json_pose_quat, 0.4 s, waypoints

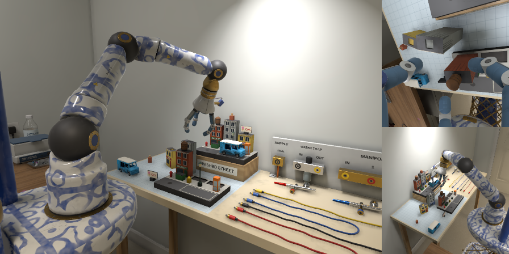R 553 3 1015, 7 41 -91, -65 -68 -35, 68, tips 0 -42 147, 36 21 147, -36 21 147. Base. Camera -205 -575 1206, 77 61 -19, 62 -78 1
{"arm": {"position": [0.553, 0.003, 1.015], "rotation": [0.207, -0.915, 0.343, 0.041], "gripper": 0.068, "thumb": [0.000, -0.042, 0.147], "index": [0.036, 0.021, 0.147], "middle": [-0.036, 0.021, 0.147]}, "base": [0.000, 0.000, 0.000]}

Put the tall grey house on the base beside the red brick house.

{"arm": {"position": [0.594, 0.060, 0.996], "rotation": [0.319, -0.885, 0.336, 0.051], "middle": [-0.037, 0.021, 0.147]}}
